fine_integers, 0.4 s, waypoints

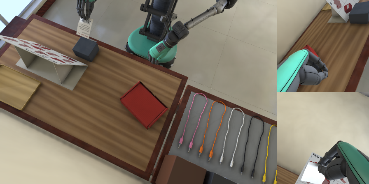R 587 -276 217, 87 26 -42, 44 0 90, 0, tips 14 40 124, 20 50 125, 4 53 124, -13 53 121, -28 49 109. L 641 159 173, -10 -6 -99, -83 55 5, 0, tips 16 -45 124, 21 -54 125, 4 -48 124, -13 -51 121, -27 -53 109. Base. Camera 1131 259 975, -32 -11 -94, -41 91 3
58673,-27618,21737,14461,17184,12018,0,1416,4041,12356,1982,4970,12536,375,5321,12437,-1250,5262,12078,-2798,4906,10896,64051,15932,17343,14321,-26686,65,0,1614,-4466,12401,2105,-5426,12540,423,-4849,12422,-1289,-5092,12135,-2742,-5282,10919,0,0,0

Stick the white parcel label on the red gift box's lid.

58627,-27584,21784,14456,17175,12036,0,1684,5423,11791,1948,3816,12087,398,5054,12316,-1247,5289,12065,-2791,4902,10896,64027,15942,17378,14324,-26692,69,0,1664,-5487,12012,2012,-4728,12269,433,-4730,12367,-1290,-5086,12136,-2747,-5275,10919,185,402,-33
